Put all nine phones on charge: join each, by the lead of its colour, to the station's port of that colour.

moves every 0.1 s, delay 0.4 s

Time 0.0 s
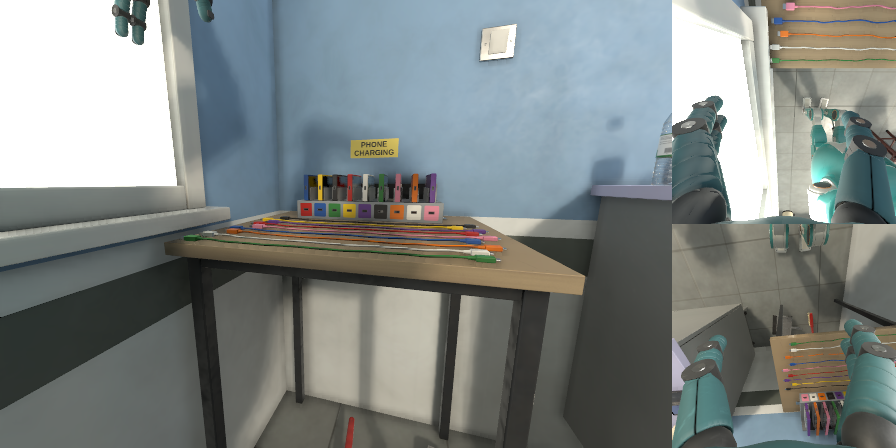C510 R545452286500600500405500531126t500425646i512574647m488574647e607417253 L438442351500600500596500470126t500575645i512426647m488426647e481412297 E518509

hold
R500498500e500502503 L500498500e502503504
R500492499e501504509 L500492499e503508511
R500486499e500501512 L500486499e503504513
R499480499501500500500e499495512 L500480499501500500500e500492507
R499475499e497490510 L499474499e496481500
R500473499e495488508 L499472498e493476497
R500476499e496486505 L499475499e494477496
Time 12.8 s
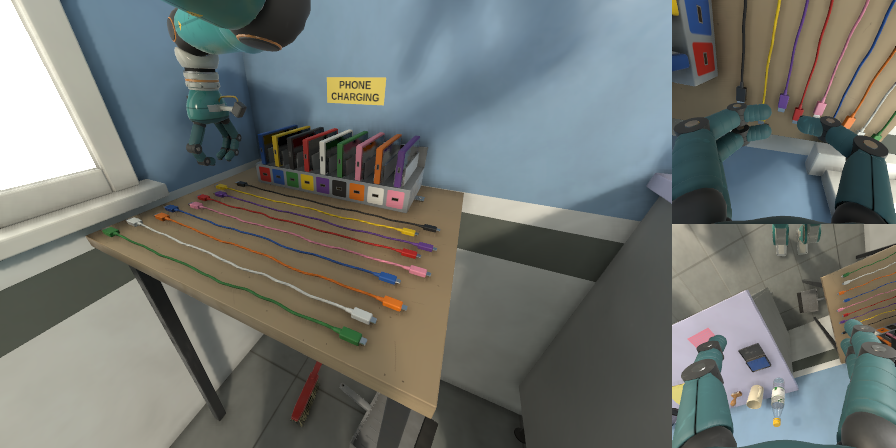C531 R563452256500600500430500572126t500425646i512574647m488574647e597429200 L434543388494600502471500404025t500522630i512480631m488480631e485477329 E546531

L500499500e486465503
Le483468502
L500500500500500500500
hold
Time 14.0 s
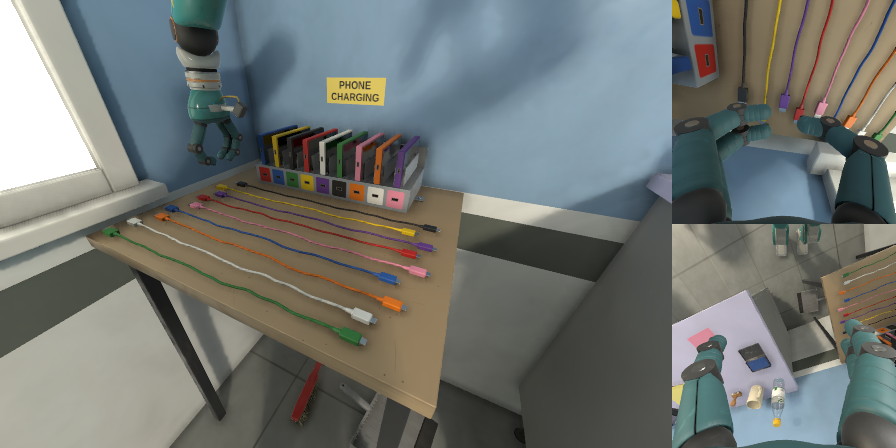C531 R563452256500600500430500572126t500425646i512574647m488574647e597429200 L434543388493600502471500404025t500522630i512480631m488480631e476454332 E546531

L510519517e489532502
L510510511e494518500
L507506506e497511499
hold
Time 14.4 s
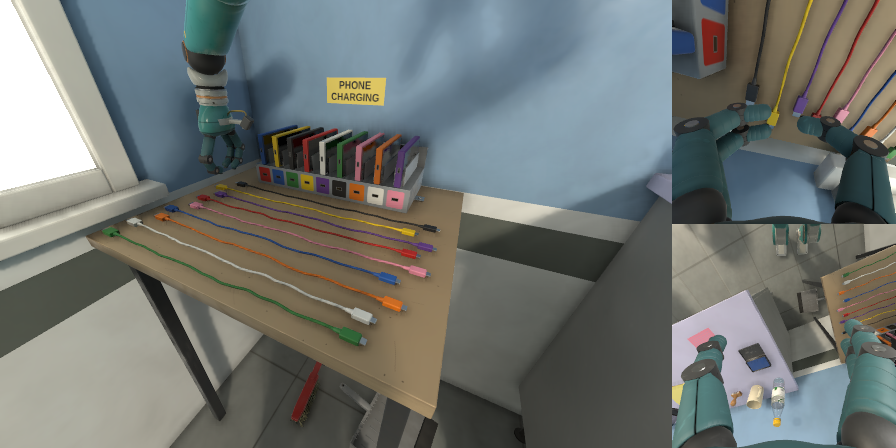C531 R563452256500600500430500572126t500425646i512574647m488574647e597429200 L433551396493600502482500402025t500522630i512480631m488480631e473468334 E546531

hold
hold
L500500500
hold
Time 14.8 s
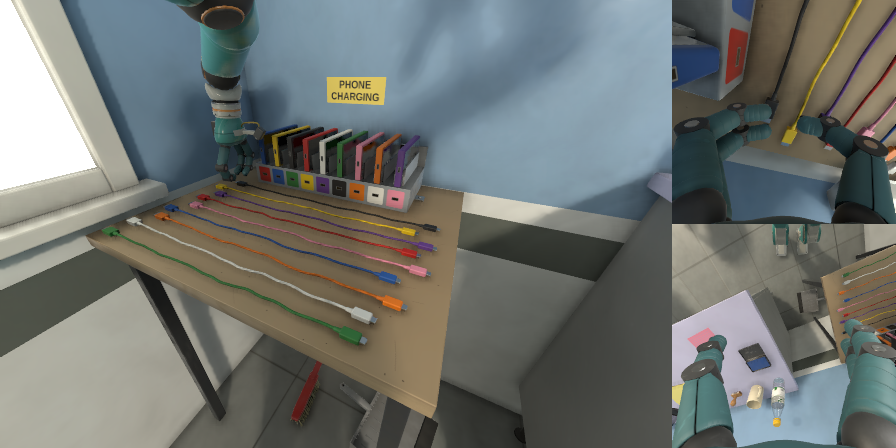C531 R563452256500600500430500572126t500425646i512574647m488574647e597429200 L437557402493600501484500401025t500522630i512480631m488480631e469478335 E546531

L496498499500502500500
L492495499500505500500e500501499
L491494501500509500500e498503500
L492496503500511500500e495503501
L499501506500508500500e492504501
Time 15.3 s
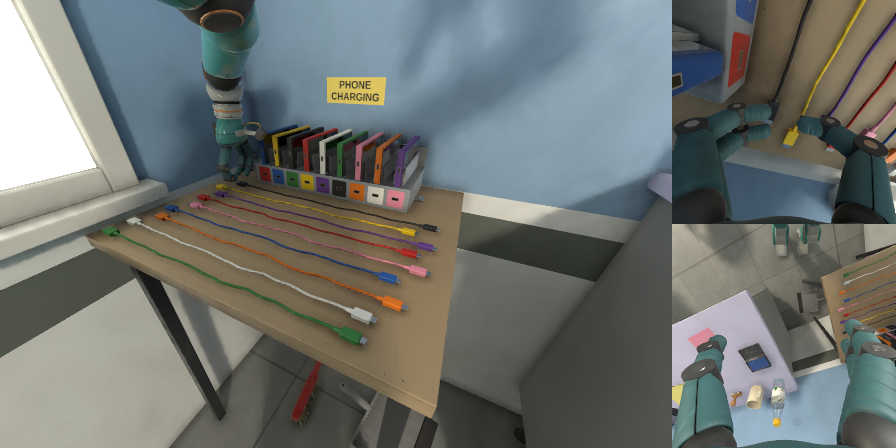C531 R563452256500600500430500572126t500425646i512574647m488574647e597429200 L437557402493600501484500401025t500522630i512480631m488480631e470478335 E546531

L507505509
L508506508
L505505505
hold
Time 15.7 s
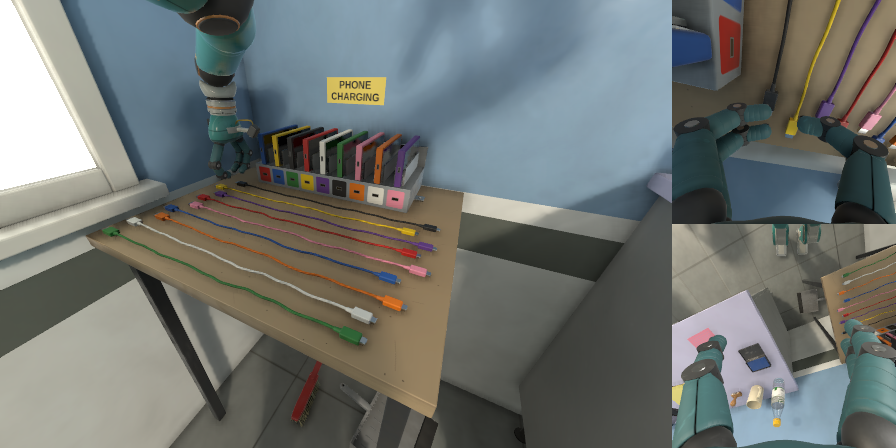C531 R563452256500600500430500572126t500425646i512574647m488574647e597429200 L434555402494600502472500404025t500522630i512480631m488480631e468479335 E546531

L501500501
hold
hold
L501502500501499499500t500503500i500497500m500497500
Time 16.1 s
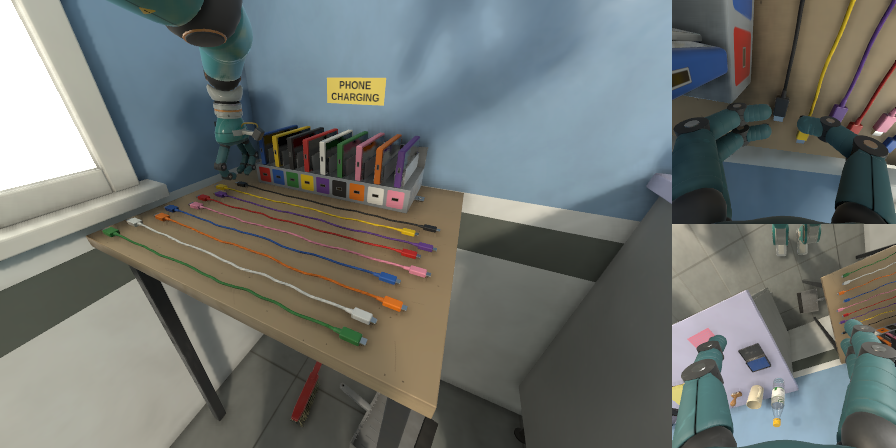C531 R563452256500600500430500572126t500425646i512574647m488574647e597429200 L436558405493600502470500405025t500522630i512480631m488480631e465482336 E546531

L502505499502497498500
L504508498503495497500
L505511498504493497500
L504511499503495498500
L501508500501498499500e502509498
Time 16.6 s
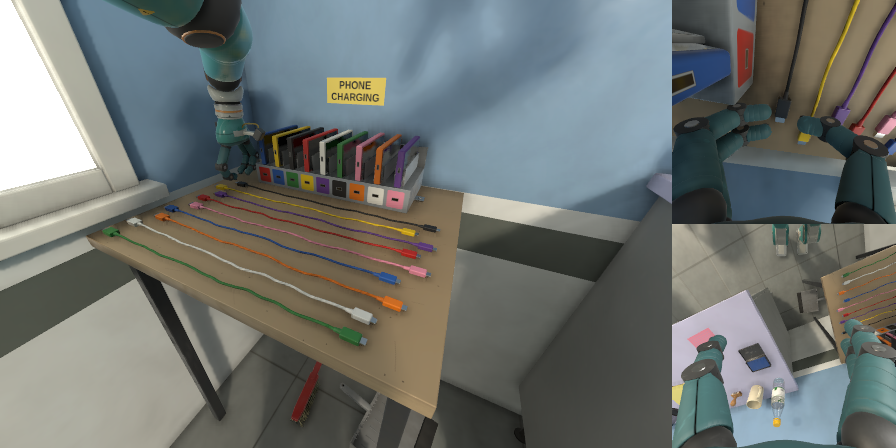C531 R563452256500600500430500572126t500425646i512574647m488574647e597429200 L436558406494600503470501405026t500522629i512479631m488479631e465482336 E546531

L499505500e500508499
L500503500e499504499
hold
L500501500
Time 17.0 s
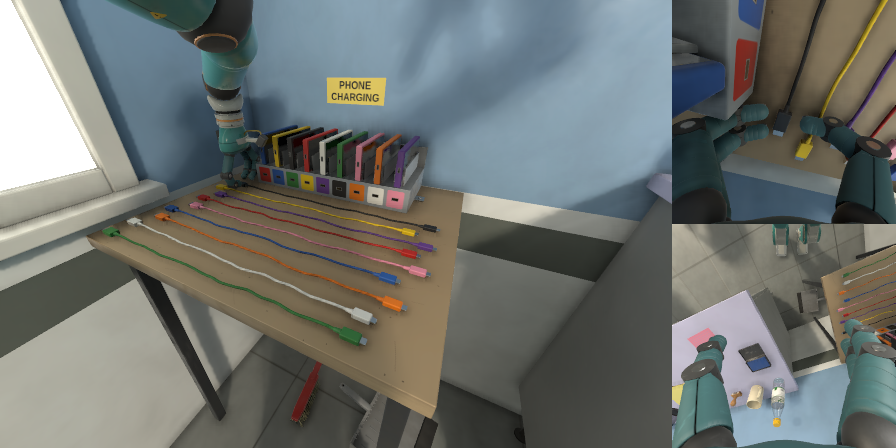C531 R563452256500600500430500572126t500425646i512574647m488574647e597429200 L438562405497600507478506403031t500525629i512477631m488477631e468483335 E546531

hold
hold
hold
L500501500
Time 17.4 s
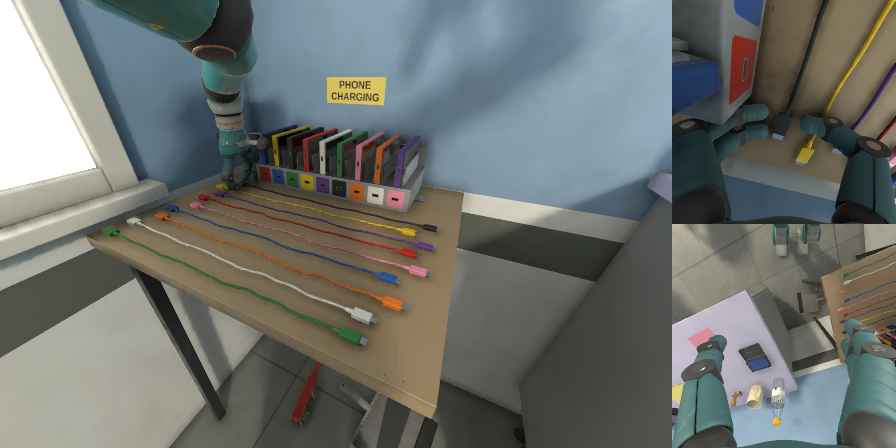C531 R563452256500600500430500572126t500425646i512574647m488574647e597429200 L438563405498600507479507403031t500525629i512477631m488477631e468485334 E546531

hold
L500502500
L500503500
L500500500
hold
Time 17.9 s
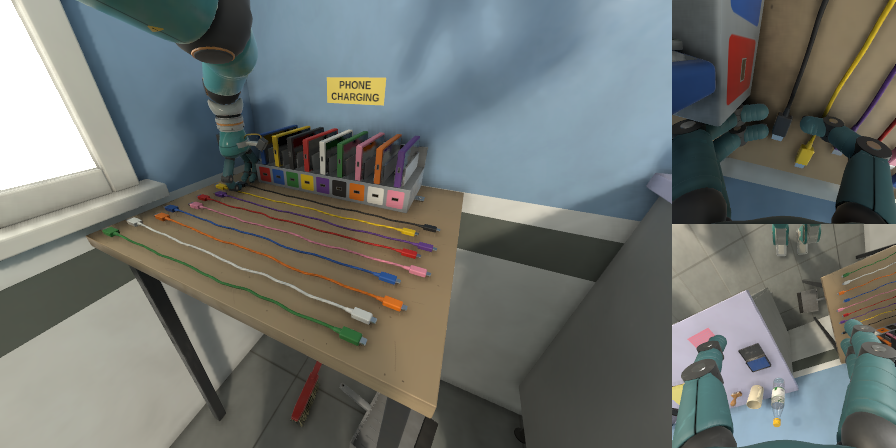C531 R563452256500600500430500572126t500425646i512574647m488574647e597429200 L438564405498600507479507403031t500525629i512477631m488477631e467486334 E546531

hold
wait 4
L500501500
L499502500
L499503500t500500501
